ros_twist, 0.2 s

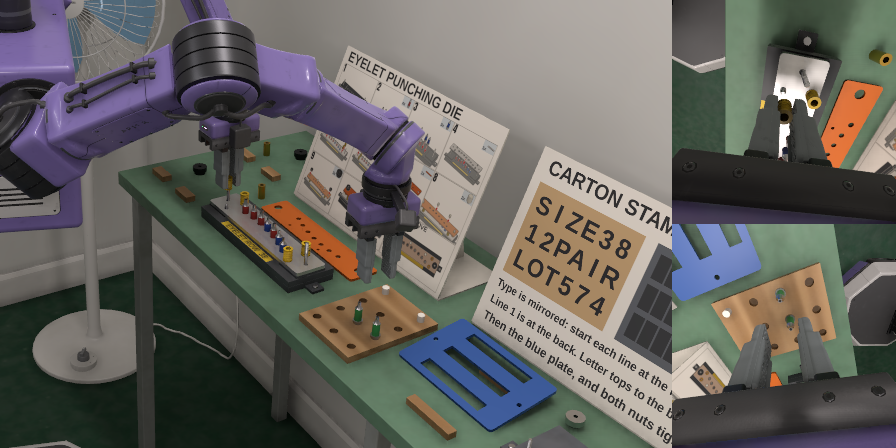R 540 -261 128, 0 0 -100, -98 -18 0, 30. L 392 124 92, 0 0 -100, 94 34 0, 15. Base. Camera 80 -1436 902, 28 83 -49, 96 -27 8

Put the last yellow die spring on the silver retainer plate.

right_twist: {linear: {x: 0.000, y: 0.000, z: 0.000}, angular: {x: 0.00, y: 0.00, z: 0.00}}
right_gripper: {position: 0.030}
left_twist: {linear: {x: -0.004, y: 0.002, z: -0.056}, angular: {x: 0.00, y: 0.00, z: 0.00}}
left_gripper: {position: 0.008}
cmd_vel: {linear: {x: 0.000, y: 0.000}, angular: {z: 0.00}}
